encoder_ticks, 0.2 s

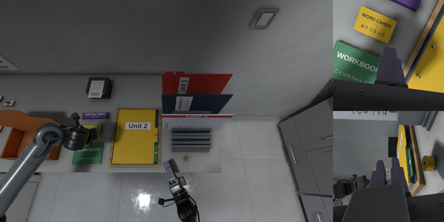R joints -17 18 -64 85 47 27 93, 294 -3 64, 91 41 2, 11 -18 -98, 13. L joints 7 48 -21 110 -72 -60 -62, 430 353 106, 35 16 -92, 26 -96 -7, 0. Torso joints 540. Base. Head 0 66. Camera 220 0 844, 41 0 -91, 0 -100 0
1855,2257,1323,3012,2580,2358,3107,13,2125,2599,1813,3301,1225,1370,1347,0,540,0,0,2048,2049,2797

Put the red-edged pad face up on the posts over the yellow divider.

1886,2358,1306,3076,2552,2367,3069,16,2125,2599,1812,3300,1224,1370,1348,0,540,0,0,2048,2048,2797
